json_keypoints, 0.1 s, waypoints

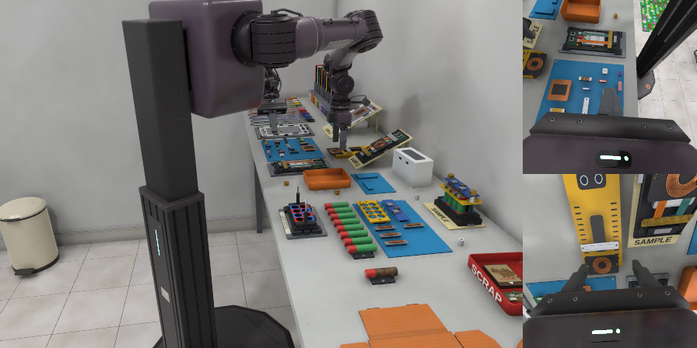R 546 -21 902, -1 0 -100, -56 -83 1, 82. L 424 189 933, -38 -57 -73, -83 56 0, 0. Base. Camera -562 -950 1391, 58 72 -39, 77 -64 -3
{"right": {"points": [547.6, -21.2, 1022.1, 574.7, 20.9, 901.8, 517.9, -63.6, 902.5]}, "left": {"points": [470.1, 257.0, 1020.6, 416.1, 194.3, 933.1, 432.7, 183.2, 933.1]}, "base": [0.0, 0.0, 0.000]}

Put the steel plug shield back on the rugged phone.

{"right": {"points": [566.7, -25.3, 1022.9, 594.0, 17.6, 902.8, 537.9, -67.4, 902.9]}, "left": {"points": [470.5, 258.3, 1019.9, 416.3, 194.2, 933.5, 433.0, 183.2, 933.6]}, "base": [-0.2, -0.2, 0.000]}
